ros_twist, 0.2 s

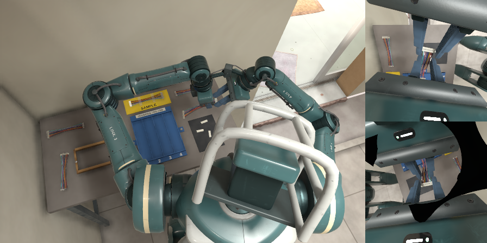R 419 4 987, -5 62 -78, 99 11 3, 29. L 416 36 974, 4 -24 -97, -100 -8 -2, 21. Base. Camera -102 134 1812, 46 0 -89, 0 -100 1

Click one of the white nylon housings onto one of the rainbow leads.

right_twist: {linear: {x: 0.000, y: 0.000, z: 0.000}, angular: {x: 0.00, y: 0.00, z: 0.00}}
right_gripper: {position: 0.000}
left_twist: {linear: {x: 0.000, y: 0.000, z: 0.000}, angular: {x: 0.00, y: 0.00, z: 0.00}}
left_gripper: {position: 0.000}
cmd_vel: {linear: {x: 0.000, y: 0.000}, angular: {z: 0.00}}
